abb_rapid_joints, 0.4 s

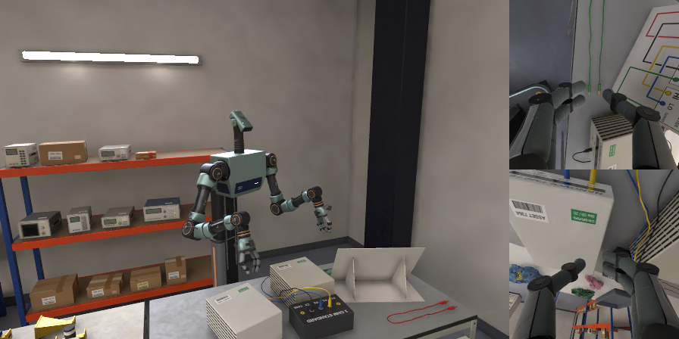R joints 2 31 118 22 -95 -78, 490 -371 230, 39 -12 -91, 3 99 -12, 24, tips 0 -21 145, 12 20 146, -12 20 146. L joints 8 5 116 4 -102 160, 508 262 224, 36 2 -93, 87 -38 33, 24, tips 0 21 145, 12 -20 146, -12 -20 146. Torso joints 916. Base. Camera 1367 -1266 939, -67 71 -19, 73 68 -2
T_ROB_R: MoveAbsJ [1.8,31.2,117.7,22.0,-94.6,-77.8], vmax, fine, tool0;
T_ROB_R: g_MoveTo 23.9;
T_ROB_R: Set_thumb [0.0,-21.2,145.2];
T_ROB_R: Set_index [11.5,19.6,146.4];
T_ROB_R: Set_middle [-11.5,20.1,146.3];
T_ROB_L: MoveAbsJ [7.8,5.4,115.9,4.2,-102.3,160.0], vmax, fine, tool0;
T_ROB_L: g_MoveTo 24.3;
T_ROB_L: Set_thumb [0.0,21.2,145.4];
T_ROB_L: Set_index [11.5,-19.9,146.3];
T_ROB_L: Set_middle [-11.5,-20.4,146.2];
Set_torso [915.8];
Set_base [0.0,0.0,0.0];

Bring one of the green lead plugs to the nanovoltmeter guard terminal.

T_ROB_R: MoveAbsJ [1.8,31.2,117.9,22.0,-94.6,-77.7], vmax, fine, tool0;
T_ROB_R: Set_thumb [0.0,-21.0,145.1];
T_ROB_R: Set_index [11.5,19.7,146.5];
T_ROB_R: Set_middle [-11.5,20.2,146.2];
T_ROB_L: MoveAbsJ [17.9,-2.7,91.3,-2.1,-101.4,158.7], vmax, fine, tool0;
T_ROB_L: g_MoveTo 24.4;
T_ROB_L: Set_thumb [0.0,20.6,145.7];
T_ROB_L: Set_index [11.5,-20.0,146.2];
T_ROB_L: Set_middle [-11.5,-20.5,146.2];
Set_base [0.0,-0.1,0.0];
